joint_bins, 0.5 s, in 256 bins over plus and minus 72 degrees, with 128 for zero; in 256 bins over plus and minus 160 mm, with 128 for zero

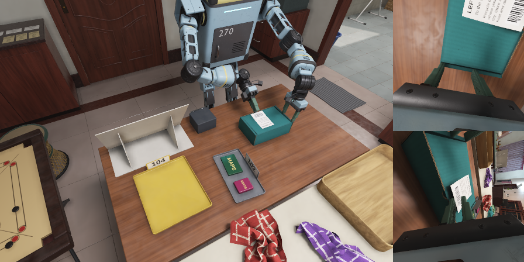R joints 68 23 -101 103 -4 -81 12, 494 -61 106, 86 0 -51, 51 -1 86, 14. L joints 79 1 -72 32 70 -78 -62, 600 81 95, 0 -11 -99, -100 1 0, 63. Torso joints 510. Base. Camera 1210 -723 916, -63 26 -73, 40 92 -2

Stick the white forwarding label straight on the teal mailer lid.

142 128 147 110 198 141 89 33 128 128 128 128 128 128 128 148 128 128 128 128
